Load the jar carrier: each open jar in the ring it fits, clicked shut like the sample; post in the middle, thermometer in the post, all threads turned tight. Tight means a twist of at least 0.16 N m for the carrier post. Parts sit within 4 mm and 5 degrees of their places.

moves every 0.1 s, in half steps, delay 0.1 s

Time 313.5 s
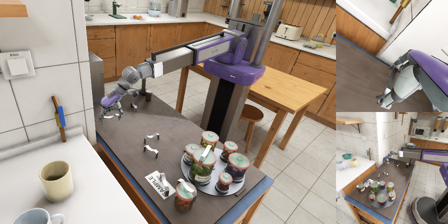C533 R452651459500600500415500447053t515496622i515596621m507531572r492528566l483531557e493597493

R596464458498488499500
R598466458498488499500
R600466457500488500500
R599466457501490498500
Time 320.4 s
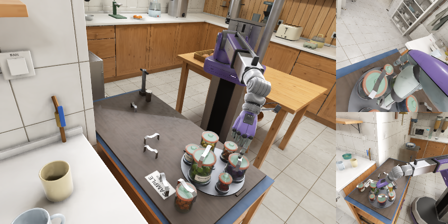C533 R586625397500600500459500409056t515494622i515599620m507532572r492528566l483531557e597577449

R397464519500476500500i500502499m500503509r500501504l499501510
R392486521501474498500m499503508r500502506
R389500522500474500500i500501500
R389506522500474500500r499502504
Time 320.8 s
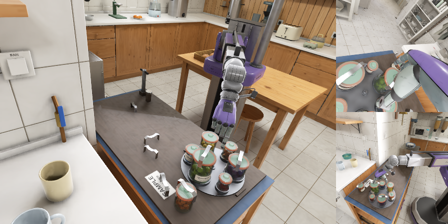C533 R564619401500600500476500403063t515491622i515602619m506535584r492530574l482531567e577569453

R389510522500474500500i500501500m500501502r500501503l500501502
R389512522500474500500r500501502l500501502
R389512522500474500500
R389512522500472500500l501500502
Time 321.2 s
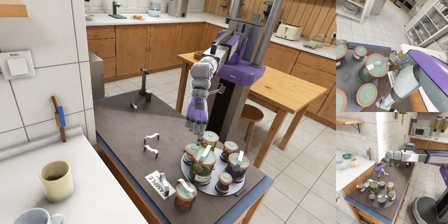C533 R541622405500600500495500400064t515491622i515603619m506536587r492531578l482532569e552571456

R387512522500472500500
R389514522500474500500
R396520521500476500500
R406524519499478502500
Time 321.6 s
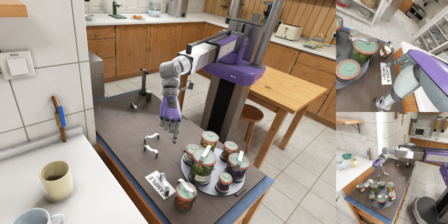C533 R518625409500600500515500401064t515491622i515603619m506536587r492532578l482532570e527574457

R432526515499484502500
R457524512500490500500
R481514507
hold
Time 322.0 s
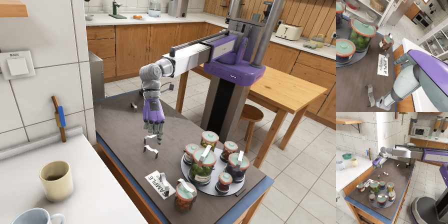C533 R505631412500600500526500403064t515491622i515603619m506536587r492532578l482532570e510579457

hold
R501498503
hold
B502503500
B507513500
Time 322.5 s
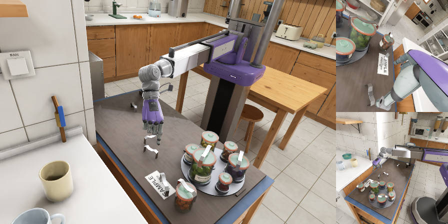C533 R505631412500600500525500403064t515491622i515603619m506536587r492532578l482532570e510580457

B515526500
B522538500
B525545500
B526547500
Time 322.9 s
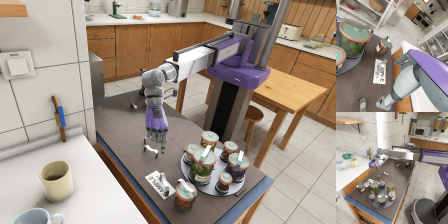C533 R510631398500600500525500403064t515491622i515603619m506536587r492532578l482532570e514580446

B526545501
B521537501
B515527500
B508513500
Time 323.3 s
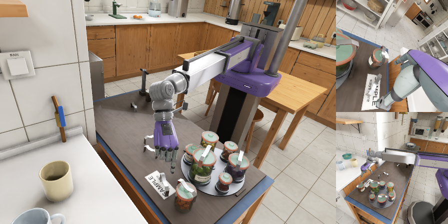C533 R518631378500600501525501403064t515491622i515603619m506536587r492532578l482532570e522580426

hold
hold
hold
hold
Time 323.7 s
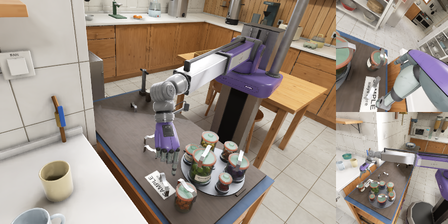C533 R518631377500600500525500403064t515491622i515603619m506536587r492532578l482532570e523579423

hold
hold
R498516504i500499500
R497538503
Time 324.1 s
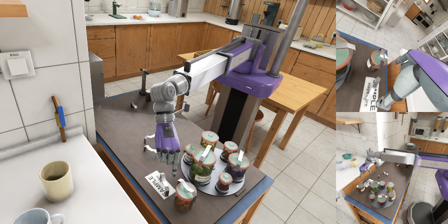C533 R518631376500600500525500403064t515491622i515603619m506536587r492532578l482532570e523580422

R497550503t500509501i500492502m500499499r500499498l500500499
R496552505t500501500i500501500m500500501r499500500l500500501
R496556505t500502500i500500501m500500501
R497558503t500512501i500490502m500499498r500499497l501500499
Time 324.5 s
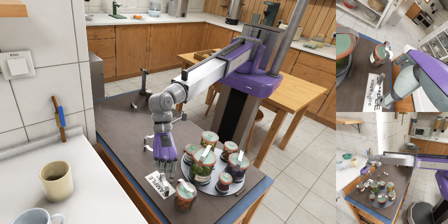C533 R517642377500600500526500403058t515495623i515600620m506536587r491531578l482532570e522588422

R499562502t500499499i500501500m500501500r500500499l500501500
R501562503t500503500i500497501m500500499l501500500
R501552503t500493498i500506498m500501501r500500501
R501540503t500496499
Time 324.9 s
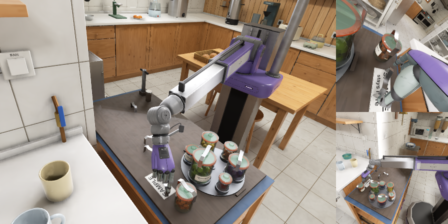C533 R517656377500600500525500403054t515498623i515597620m506536586r491531578l482532570e522600422

R499520502
hold
R501498503
hold
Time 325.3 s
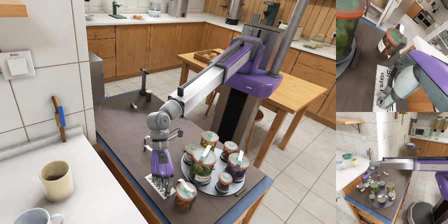C533 R517660377500600500526500403059t515494622i515600620m506537587r491531578l482532570e522605422

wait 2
Rt500502500i500499500
Rt500506500i500496501
Ri500497501
Rt500505500i501500500
Rt500505500i500499500
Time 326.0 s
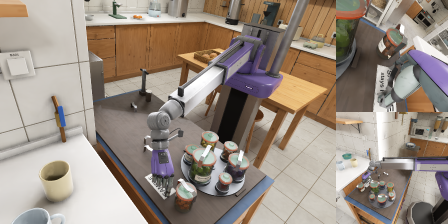C533 R517660377500600500525500403053t515499622i515597620m506537587r491531578l482532570e522605422

Rt500500501i501500500
Rt500511501i500489502m500499499r500500498l500500499
Rt501523499i501478503m500498496r500499496l501500497
Rt502533497i501469502l502499496
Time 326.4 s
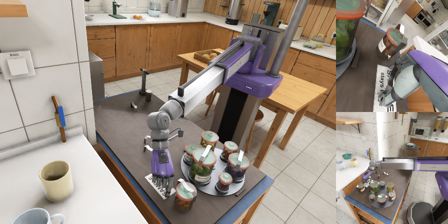C533 R517660377500600500525500403050t515501623i516596621m506536586r491531578l482532570e522605422

Rm500498496r500499496l502500496
Rm500498496r500499496l502500496
Rt501532496m501498496r500499496l501499496
R498496504m501499496r500499496l501499496
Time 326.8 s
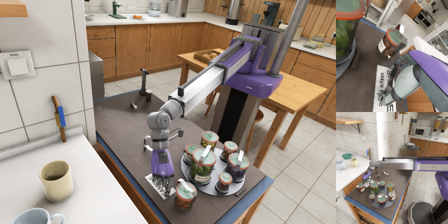C533 R517660377500600500525500403047t515502623i516594621m506534581r492530573l483531564e522605422

R498482504m501499496r500499496l500499496
R499464502t502532496m500499496r500499496
R501436503m500499496r500499496l500500497
R501416503m500499496r500499496
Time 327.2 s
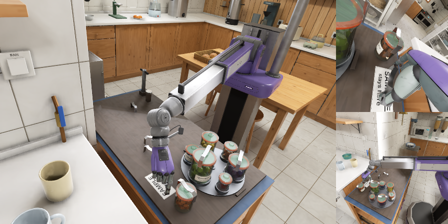C533 R517655377500600500525500403046t514502622i516595621m507532576r492529569l483530560e522602422

R501402503
R503394503m500500497r500500496l501501499
R509392513
R522400525500498500500
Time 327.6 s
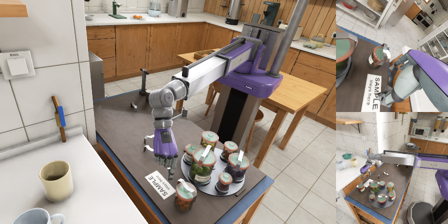C533 R518634377500600500525500403046t514502622i516595621m507532572r492528566l483531557e522585423

R539416544500494500500t503532496m500501498
R556434560500490500500
R568456572501488498500
R573474577501488498500
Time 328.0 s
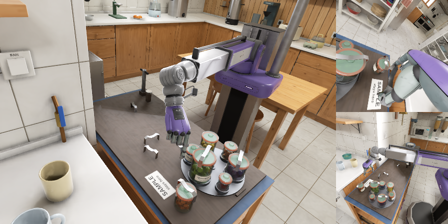C533 R527618387499600500530500405046t515502622i516595621m507533570r492528565l484531557e529570431

R577490578501488498500
R578498581500488500500
R578506581500488500500
R576510580501488498500
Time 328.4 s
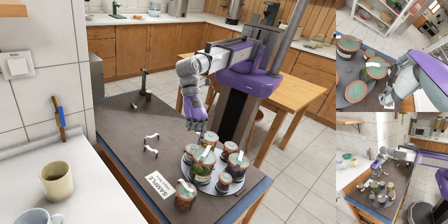C533 R542617403499600500538500407046t515502622i516595621m507533570r492528565l484531557e542567446

R576514580501488498500
R574520579501488498500
R568530572501490498500
R558540561501490498500
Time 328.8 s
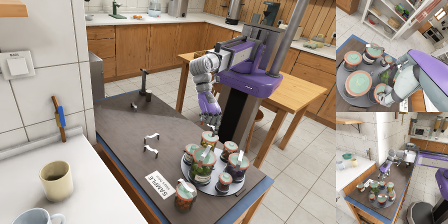C533 R558620419499600499545500411046t515502622i516595621m507533570r492528565l484531557e556570461

R540542542
R521536522
R507522510
hold
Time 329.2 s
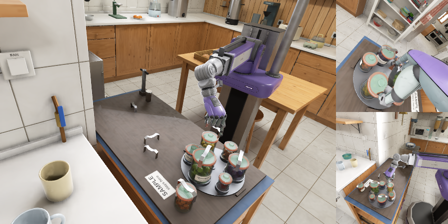C533 R565628426500600499548500412046t515502622i516595621m507533570r492528565l484531557e563577469

hold
hold
R498514505
R496528509
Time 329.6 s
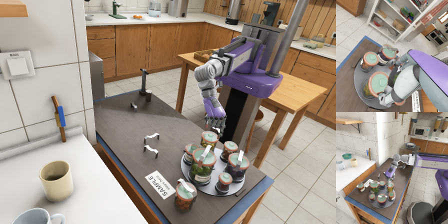C533 R565629426500600500548500412046t515502622i516595621m507533570r492528565l484531557e563578470

R497538507
R498540504
R499538502
R499530502
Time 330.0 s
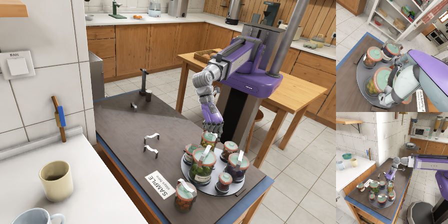C533 R565637427500600500548500412046t515502622i516595621m507533570r492528565l484531557e563584470

R499520502
hold
R499510502502498501500
R499500502
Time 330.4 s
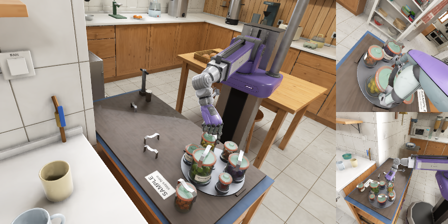C533 R565639428500600499548499412047t515502622i515595621m507533570r492528565l484531557e563586470

R500488500
R499478502
R499478502
hold
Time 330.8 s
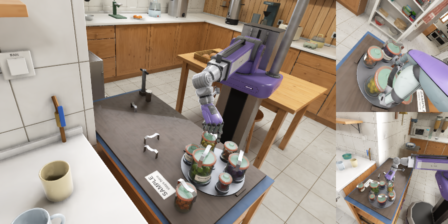C533 R565637427500600500549500413047t515502622i515594621m507533570r492528565l484531557e563584470

hold
hold
R499504502
R499514502
hold
